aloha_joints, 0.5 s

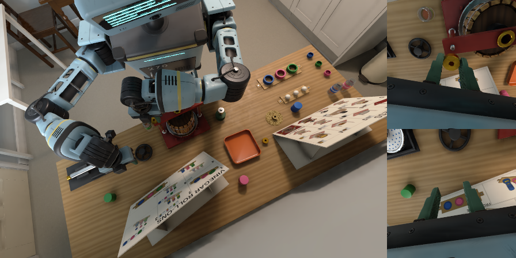R joints 119 41 -79 94 -88 102 -141, 539 -223 178, 1 0 -100, -25 97 -1, 42. L joints 127 -2 -81 93 100 -98 89, 384 -96 206, 0 0 -100, 14 99 0, 29. Torso joints 398. Base. Camera 706 65 851, -36 -1 -93, 19 98 -9
[2.211, -0.042, -1.415, 1.626, 1.740, -1.711, 1.554, 0.26, 2.079, 0.713, -1.384, 1.648, -1.543, 1.772, -2.458, 0.39, 0.398, 0.000, 0.000, 0.000]

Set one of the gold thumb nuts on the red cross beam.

[2.204, -0.039, -1.415, 1.681, 1.740, -1.703, 1.605, 0.00, 2.079, 0.713, -1.384, 1.648, -1.543, 1.772, -2.458, 0.39, 0.398, 0.000, 0.000, 0.000]
